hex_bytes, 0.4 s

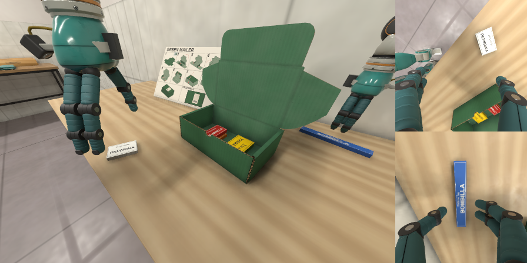R 446 199 355, -2 100 -1, -77 -2 -64, 52, tips 0 -35 145, 12 34 146, -12 33 146. L -154 118 220, 0 100 -1, 1 1 100, 126, tips 0 75 145, 12 -74 147, -12 -74 147. Base. Head 0 33. Camera 270, 0 55 84, 100 0 0

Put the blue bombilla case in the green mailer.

7D77B887F7FE8017D896A800800800800800800800800800800800800800800800004800800800800800800800800800800800800800800
